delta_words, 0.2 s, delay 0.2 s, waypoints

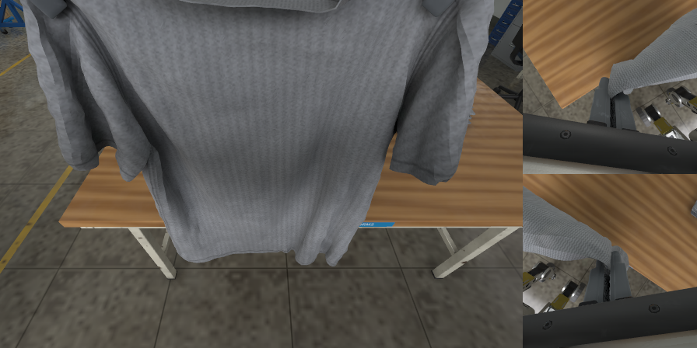R 171 61 280, -20 89 42, 69 -18 70, 3. L -202 61 276, 19 89 42, 70 18 -69, 3. Base. Head 0 48. Camera 528, 0 74 67, 100 0 0

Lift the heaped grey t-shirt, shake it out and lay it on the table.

R left 1 down 63 near 1 tipaway 0 close 1 L down 64 near 2 tipaway 0 close 2 B500500500
